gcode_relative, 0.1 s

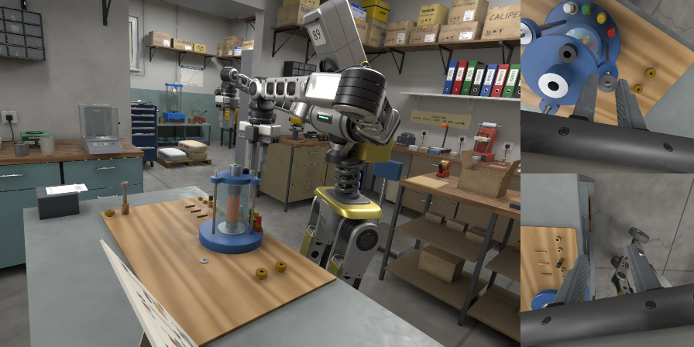R 400 -349 1151, 0 0 -100, -76 -65 0, 47. L 378 168 1100, 0 1 -100, -64 77 0, 22. Base. Camera 573 960 1301, -25 -93 -26, -97 23 9

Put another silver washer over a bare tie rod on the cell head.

T2 G91 G1 X-0.3 Y0.3 Z-4.4 A0.0 B0.0 C0.0 S0.1
